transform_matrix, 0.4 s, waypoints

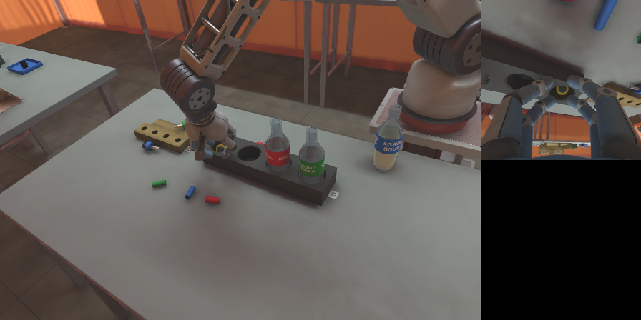R 663 -419 78, -36 -20 -91, 44 -90 2, 20, tips 19 -18 146, 18 18 147, -18 17 147, -18 -17 147. Base. Camera 1123 28 582, -58 -48 -66, -54 83 -13
matrix: 0.824 0.438 -0.358 0.663 0.393 -0.899 -0.195 -0.419 -0.407 0.020 -0.913 0.078; gripper: 0.020; thumb: 0.019 -0.018 0.146; index: 0.018 0.018 0.147; middle: -0.018 0.017 0.147; ring: -0.018 -0.017 0.147
base: 0.000 0.000 0.000

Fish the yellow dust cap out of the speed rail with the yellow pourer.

matrix: 0.905 0.414 -0.104 0.657 0.408 -0.910 -0.070 -0.423 -0.124 0.021 -0.992 0.079; gripper: 0.019; thumb: 0.019 -0.017 0.146; index: 0.018 0.017 0.147
